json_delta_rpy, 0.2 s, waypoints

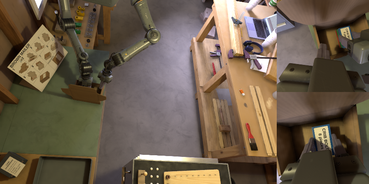R 606 40 914, 47 2 -88, 5 -100 0, 51. L 581 162 986, 50 -20 -84, -37 -93 0, 0. Base. Camera 1180 365 2238, -45 6 -89, -17 97 15

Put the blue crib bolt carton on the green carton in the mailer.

{"right": {"position": {"x": 0.8, "y": 0.3, "z": -1.5}, "grip": 0.72}, "left": {"position": {"x": 0.2, "y": 0.2, "z": -0.1}}, "base": {"forward": 0.1, "left": 0.0, "turn_left": 0.0}}
